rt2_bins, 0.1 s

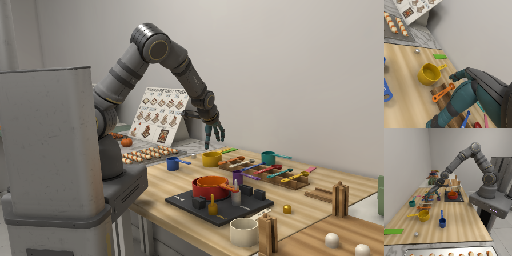R 457 -260 112, 8 6 -100, 96 -28 6, 81, tips 13 -17 100, 17 92 103, 3 95 102. Base. Camera -928 -518 444, 95 23 -19, 22 -97 -6

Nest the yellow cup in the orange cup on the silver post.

0 128 128 128 128 128 128 0 128 128 128 128 128 128 128 128 128 135 123 133
